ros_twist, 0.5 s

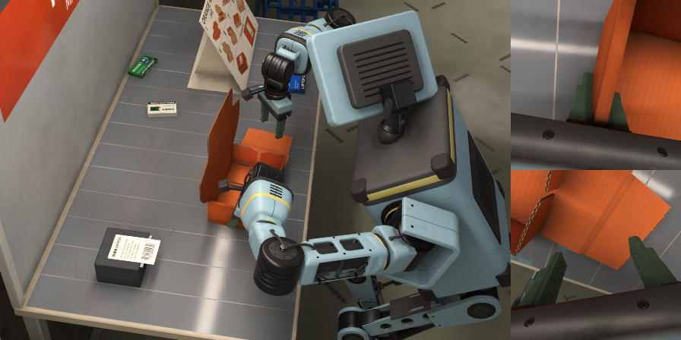R 464 -196 908, 1 0 -100, 63 -77 1, 72. L 517 114 819, 38 -5 -93, -9 -100 1, 9. Base. Camera 337 1304 2213, 8 -71 -70, -98 -17 6

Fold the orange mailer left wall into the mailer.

right_twist: {linear: {x: -0.001, y: -0.173, z: -0.051}, angular: {x: 0.02, y: -0.01, z: -1.43}}
right_gripper: {position: 0.072}
left_twist: {linear: {x: 0.000, y: 0.000, z: 0.000}, angular: {x: 0.00, y: 0.00, z: 0.00}}
left_gripper: {position: 0.006}
cmd_vel: {linear: {x: 0.000, y: 0.000}, angular: {z: 0.000}}
